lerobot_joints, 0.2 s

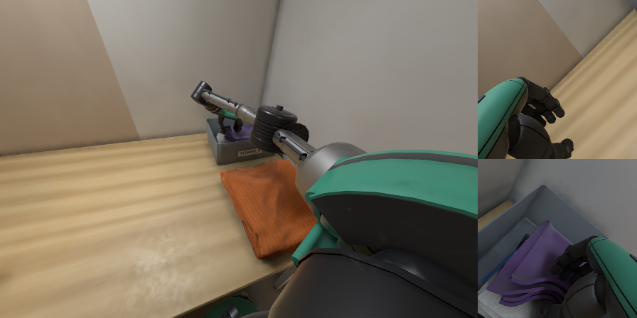R joints 85 34 -73 38 34 -102 108, 609 -501 123, 0 -13 -99, -32 -94 12, 36, tips 15 21 124, 21 72 125, 4 72 125, -13 73 122, -27 74 109. L joints 66 74 -61 104 100 -33 -22, 568 240 181, 30 -24 -93, -70 60 -38, 30, tips 15 -24 124, 21 -70 125, 4 -69 125, -12 -70 122, -28 -71 109. Torso joints 246. Base. Head -43 36. Camera 118 -60 507, 52 -56 -65, -68 -73 8
{"right_j1.pos": 85.2, "right_j2.pos": 33.8, "right_j3.pos": -73.0, "right_j4.pos": 37.8, "right_j5.pos": 33.8, "right_j6.pos": -102.0, "right_j7.pos": 108.3, "right_grip.pos": 38, "right_thumb_x.pos": 15.4, "right_thumb_y.pos": 21.0, "right_thumb_z.pos": 124.2, "right_index_x.pos": 21.0, "right_index_y.pos": 72.4, "right_index_z.pos": 125.1, "right_middle_x.pos": 4.2, "right_middle_y.pos": 72.1, "right_middle_z.pos": 125.0, "right_ring_x.pos": -12.5, "right_ring_y.pos": 72.6, "right_ring_z.pos": 121.9, "right_little_x.pos": -27.4, "right_little_y.pos": 74.4, "right_little_z.pos": 108.8, "left_j1.pos": 66.1, "left_j2.pos": 73.5, "left_j3.pos": -61.3, "left_j4.pos": 104.5, "left_j5.pos": 99.5, "left_j6.pos": -33.4, "left_j7.pos": -21.7, "left_grip.pos": 31, "left_thumb_x.pos": 15.4, "left_thumb_y.pos": -24.3, "left_thumb_z.pos": 124.1, "left_index_x.pos": 20.8, "left_index_y.pos": -69.6, "left_index_z.pos": 125.5, "left_middle_x.pos": 4.0, "left_middle_y.pos": -69.2, "left_middle_z.pos": 124.9, "left_ring_x.pos": -12.4, "left_ring_y.pos": -70.0, "left_ring_z.pos": 121.9, "left_little_x.pos": -27.8, "left_little_y.pos": -71.4, "left_little_z.pos": 109.0, "t1.pos": 246.2, "forward.pos": 0.0, "left.pos": 0.0, "turn_left.pos": 0.0, "pan.pos": -43.0, "tilt.pos": 35.5}

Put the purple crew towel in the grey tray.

{"right_j1.pos": 86.5, "right_j2.pos": 33.1, "right_j3.pos": -72.8, "right_j4.pos": 37.8, "right_j5.pos": 33.4, "right_j6.pos": -103.6, "right_j7.pos": 107.8, "right_grip.pos": 37, "right_thumb_x.pos": 15.1, "right_thumb_y.pos": 20.4, "right_thumb_z.pos": 124.0, "right_index_x.pos": 21.2, "right_index_y.pos": 72.7, "right_index_z.pos": 125.2, "right_middle_x.pos": 4.2, "right_middle_y.pos": 72.0, "right_middle_z.pos": 125.0, "right_ring_x.pos": -12.3, "right_ring_y.pos": 73.1, "right_ring_z.pos": 121.5, "right_little_x.pos": -27.6, "right_little_y.pos": 74.2, "right_little_z.pos": 109.0, "left_j1.pos": 66.1, "left_j2.pos": 73.5, "left_j3.pos": -61.3, "left_j4.pos": 104.5, "left_j5.pos": 99.5, "left_j6.pos": -33.4, "left_j7.pos": -21.7, "left_grip.pos": 31, "left_thumb_x.pos": 15.3, "left_thumb_y.pos": -24.5, "left_thumb_z.pos": 124.1, "left_index_x.pos": 20.8, "left_index_y.pos": -70.4, "left_index_z.pos": 125.4, "left_middle_x.pos": 3.9, "left_middle_y.pos": -69.2, "left_middle_z.pos": 124.9, "left_ring_x.pos": -12.1, "left_ring_y.pos": -69.4, "left_ring_z.pos": 121.2, "left_little_x.pos": -28.4, "left_little_y.pos": -70.8, "left_little_z.pos": 109.8, "t1.pos": 246.2, "forward.pos": 0.0, "left.pos": -0.1, "turn_left.pos": 0.0, "pan.pos": -43.0, "tilt.pos": 35.5}
